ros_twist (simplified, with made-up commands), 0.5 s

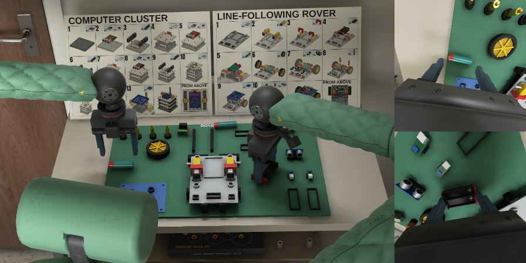R 695 -209 28, 0 0 -100, -96 29 0, 71. L 657 171 68, 0 -1 -100, 19 -98 1, 75. Camera -556 -355 1190, 75 19 -64, 21 -98 -4

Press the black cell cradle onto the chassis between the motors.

right_twist: {linear: {x: -0.006, y: 0.020, z: 0.134}, angular: {x: -0.01, y: 0.00, z: -0.45}}
right_gripper: {position: 0.061}
left_twist: {linear: {x: -0.001, y: 0.000, z: 0.001}, angular: {x: 0.00, y: 0.00, z: 0.00}}
left_gripper: {position: 0.075}
